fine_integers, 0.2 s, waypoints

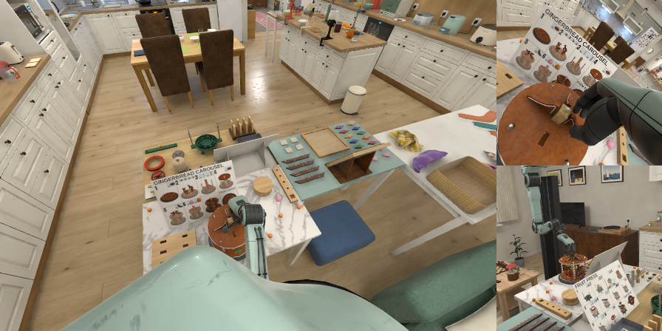R 263 403 208, 0 -2 -100, 23 97 -2, 25, tips 19 34 148, 31 78 150, 8 79 149, -13 48 80. Base. Head 54 50. Camera 76 62 1038, 38 52 -77, 81 -59 0
26318,40273,20804,-3660,-31179,327,2503,1915,3415,14823,3083,7776,14974,846,7879,14936,-1327,4825,7956,0,0,0,9379,8733

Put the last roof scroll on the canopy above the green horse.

23745,40806,24224,-3664,-31123,374,2547,1913,3426,14823,3081,7782,14972,843,7885,14932,-1329,4802,7976,-20,0,-2,9375,8732
